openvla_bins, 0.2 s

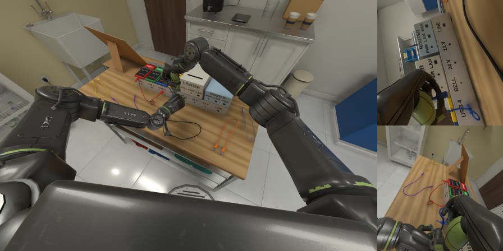R -85 -175 590, -14 65 75, -71 -59 38, 17, tips 17 24 106, 17 70 108, 6 43 74, -10 40 66, -21 39 59. L -67 -151 700, -14 -60 79, -96 28 5, 2, tips 18 -34 106, 18 -57 108, 7 -45 62, -10 -42 56, -22 -42 51. Base. Head 7 57. Camera 604, 0 -54 -84

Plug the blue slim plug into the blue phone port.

129 120 119 128 128 128 47 128 128 128 128 128 128 128 128 128 128 128 128 128 128 128 128 128 128 128 128 128 1 128 128 128 128 128 128 128 128 128 128 128 128 128 128 128 128 128 128 128 128
